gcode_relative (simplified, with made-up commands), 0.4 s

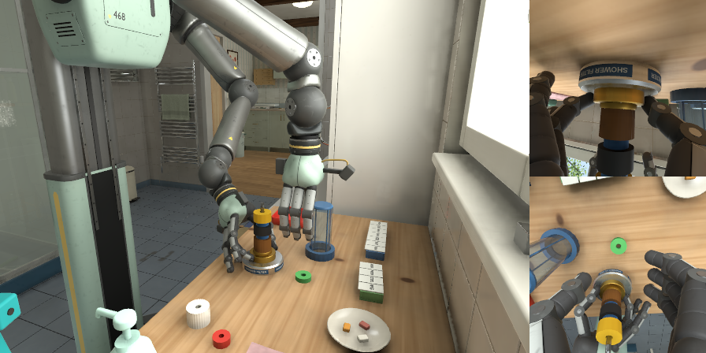R 617 -111 126, 1 0 -100, 0 -100 0, 66, tips 0 -41 145, 23 39 146, 0 43 147, -23 39 146. L 511 -88 35, 70 -34 -62, 43 90 0, 52, tips 0 37 144, 23 -78 145, 0 -33 146, -23 -78 145. Base. Camera 773 -702 385, -36 90 -25, 93 38 0

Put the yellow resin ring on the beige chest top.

T1 G91 G1 X-52.9 Y11.7 Z51.2 A0.0 B0.0 C0.0 S64.4
T1 M100 (middle) 0.0 -1.3 0.0
T2 G91 G1 X0.0 Y0.0 Z0.0 A0.0 B0.0 C0.0 S37.4
